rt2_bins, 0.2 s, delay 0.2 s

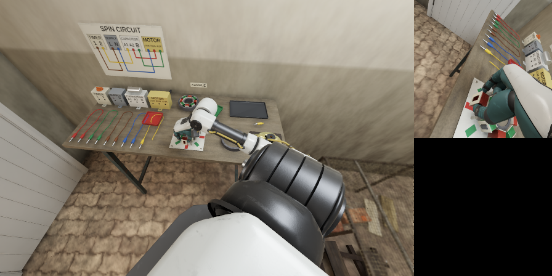R 415 -331 93, 0 -1 -100, 87 48 0, 11, tips 15 29 124, 15 64 125, 7 45 63, -10 42 56, -22 42 51. Base. Head -49 52. Camera 40 -61 685, 40 -46 -79, -76 -65 0

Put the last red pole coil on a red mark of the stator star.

0 130 125 121 128 129 131 255 128 128 128 128 128 128 128 128 128 128 128 128 128 128 128 128 128 128 128 128
